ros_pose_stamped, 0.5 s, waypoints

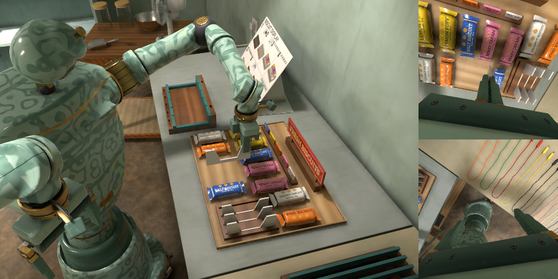R 371 -244 314, 0 0 -100, 0 -100 0, 110. L 497 296 151, 1 -1 -100, 63 -78 1, 3. Base. Camera 753 -400 838, -36 66 -66, 89 46 -3
right_pose: {position: {x: 0.3705, y: -0.2440, z: 0.3138}, orientation: {x: -1.000, y: 0.000, z: 0.001, w: 0.001}}
right_gripper: {position: 0.1100}
left_pose: {position: {x: 0.4970, y: 0.2962, z: 0.1506}, orientation: {x: 0.943, y: 0.333, z: 0.004, w: 0.005}}
left_gripper: {position: 0.0028}
base: {forward: 0.0000, left: 0.0000, turn_left: 0.000}

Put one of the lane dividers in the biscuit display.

right_pose: {position: {x: 0.3704, y: -0.2440, z: 0.3139}, orientation: {x: -1.000, y: 0.000, z: 0.000, w: 0.000}}
left_pose: {position: {x: 0.3547, y: 0.4326, z: 0.1506}, orientation: {x: 0.943, y: 0.334, z: 0.000, w: 0.002}}
left_gripper: {position: 0.0000}
base: {forward: -0.0001, left: 0.0000, turn_left: -0.001}
